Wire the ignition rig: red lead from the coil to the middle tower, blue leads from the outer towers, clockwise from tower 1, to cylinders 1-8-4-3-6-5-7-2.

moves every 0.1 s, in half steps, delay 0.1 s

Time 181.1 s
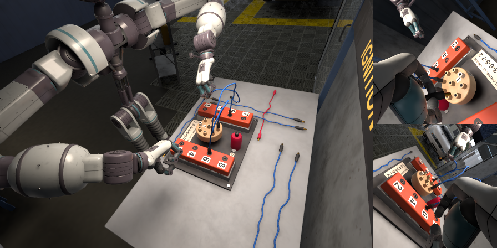C544 R470653351545589499545478586006t524539633i526577635m508554593e329583321 L512644440537591483543500590000t524456632i527427635m509444578e533563578

L508542450473506463500
L511534462472504464500
L516522473471502462500
L520518482471500462500
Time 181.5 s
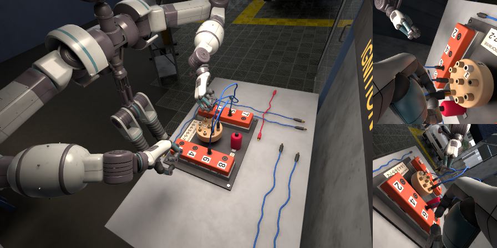C544 R470653351545589499545478586006t524539633i526577635m508554593e329582321 L513653427556575466548503588000t524456632i527427635m509444578e536582571

L521514489472498464500e472588523
L522514490471496466500e471582521
L518510491475496469500
L515510493480498477500
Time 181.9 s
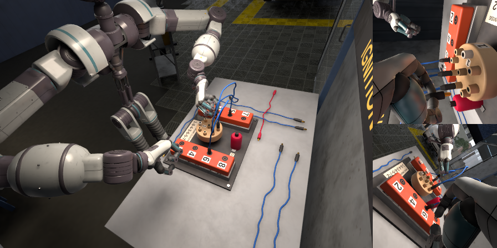C544 R470653351546589499545478586006t524539633i526577635m508554593e329582321 L518656423572552454549509587000t524456632i527427635m509444578e531600574

L511502495489498486500
hold
L500498500498500497500
hold
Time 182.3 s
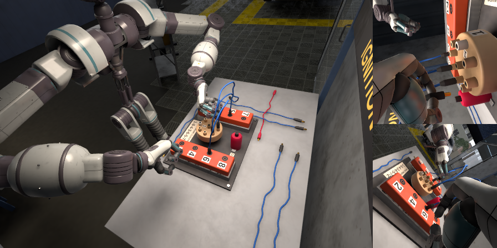C544 R470653351546589499545478586006t524539633i526577635m508554593e329582321 L520656422578540451549511587000t524456632i527427635m509444578e528607576

hold
hold
L500504500503500508500
L499510498505502516500
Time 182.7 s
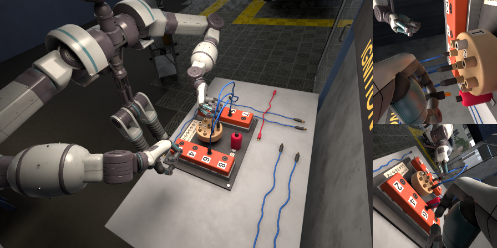C544 R470653351546589499545478586006t524539633i526577635m508554593e329583321 L520656422578539451549511587000t524456632i527427635m509444578e528607576

L501516497506502517500
L502522499507502515500
L500524500504502509500
L500524500
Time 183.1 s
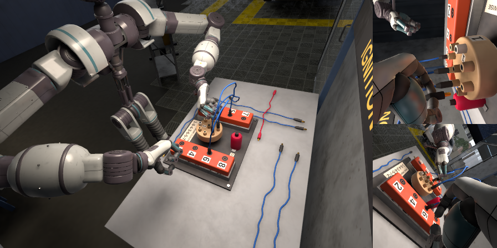C544 R470653351546589499545478586006t524539633i526577635m508554593e329582321 L520660422573549452549513586000t524456632i527427635m509444578e529605575

L500520500501500502500t505474485i505524484
L500512500t504477488i504521487m500499498
L500506500t504481491i504518490m500499497
Lt503482491m500499498
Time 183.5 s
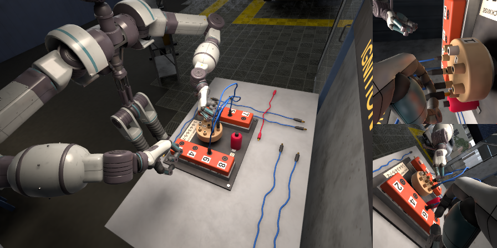C544 R470653351546589499545478586006t524539633i526577635m508554593e329582321 L519664422572550452549513586000t524456632i527427635m509444578e528607575

Lt504479489i504520488m500500501
Lt505476487i505523486
Lt505472483i506526482m500501502
L503506501500500500500t506471482i506527481
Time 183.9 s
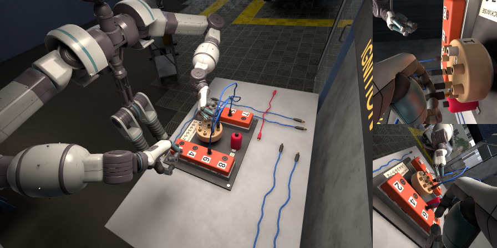C544 R470653351546589499545478586006t524539633i526577635m508554593e329583321 L519664422572551452549513586000t524456632i527427635m509443577e528607575

L503510501498500501500
L502512503
L502514503498500501500
L504518502498500501500
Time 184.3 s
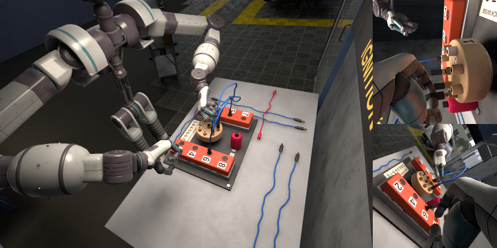C544 R470653351546589499545478586006t524539633i526577635m508554593e329583321 L519664422571551451549514586000t523456632i527427635m509444578e528608576

L504520502498500501500
L503518505
L505522504e497508502
L505526504e497510499
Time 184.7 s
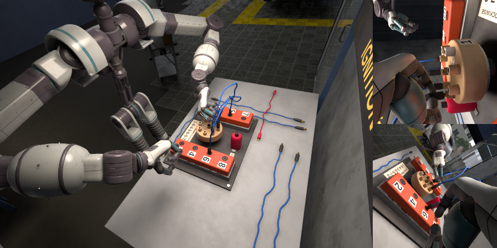C544 R470653351546589499545478586006t524539633i526577635m508554593e329583321 L519666422571550450549516586000t523455632i527427635m509444578e527609577

L505528504e496512501
L505532504e496514501
L508532505t508473484e494514502
Le496514501
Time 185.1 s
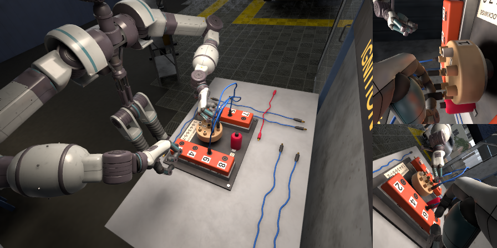C544 R470653351546589499545478586006t524539633i526577635m508554593e329583321 L519667422571550450549517586000t520454631i527427635m509444578e527610577

hold
L508518505
hold
hold
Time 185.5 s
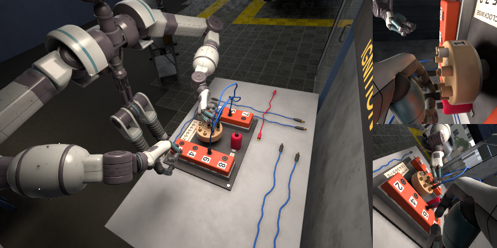C544 R470653351546589499545478586006t524539633i526577635m508554593e329583321 L519669422570551450549516586000t518454631i527426635m509444578e527611576

L508506505
L505498504
L505498504
L505498504499500498500
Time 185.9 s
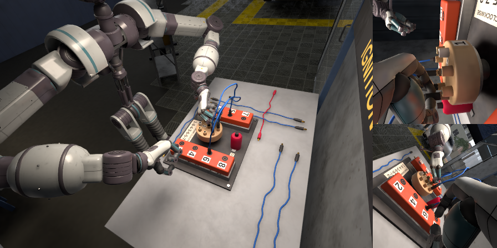C544 R470653351546589499545478586006t524539633i526577635m508554593e329583321 L519669422570551451548516586000t519454631i527426635m509444578e527611576

hold
hold
L501500502500500500500
hold
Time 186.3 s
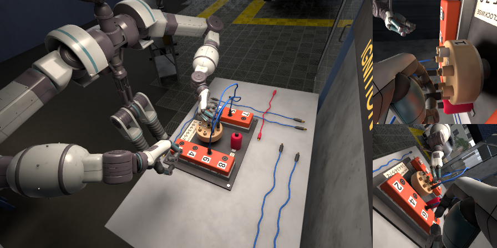C544 R470653351546589499545478586006t524539633i526577635m508554593e329582321 L519668422571551451549516586000t520454632i527426635m509444578e527611576

hold
hold
L500500500
hold
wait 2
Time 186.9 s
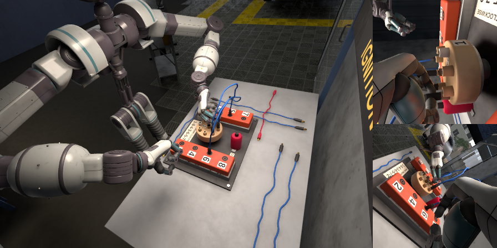C544 R470653351546589499545478586006t524539633i526577635m508554593e329582321 L519668422571551451548516586000t520454632i527427635m509444578e527611576

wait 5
L501500502t504484492i503517491
L504500502t500498499i500502499
L505500504t500501500i501500500
Li500499500
L505502504t501501500
